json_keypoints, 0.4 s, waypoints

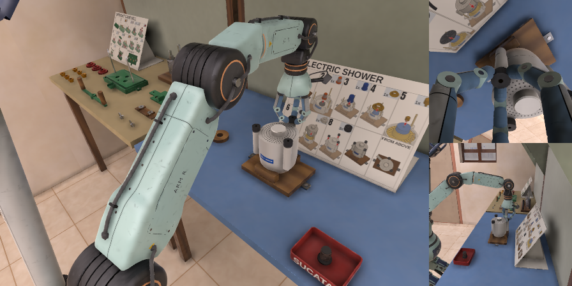R 596 10 171, 1 0 -100, -98 -22 -1, 19, tips 0 -17 146, 16 8 146, -15 9 145. Camera -94 -310 658, 58 55 -60, 62 -77 -11
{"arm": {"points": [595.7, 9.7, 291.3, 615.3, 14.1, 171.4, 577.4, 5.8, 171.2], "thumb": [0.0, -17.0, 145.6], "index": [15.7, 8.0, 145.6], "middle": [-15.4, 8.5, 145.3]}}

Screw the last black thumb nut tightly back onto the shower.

{"arm": {"points": [596.3, 9.7, 290.2, 608.5, 13.4, 170.2, 583.9, 6.8, 170.2], "thumb": [0.0, -15.0, 144.7], "index": [12.7, 6.1, 144.2], "middle": [-13.0, 7.0, 143.8]}}
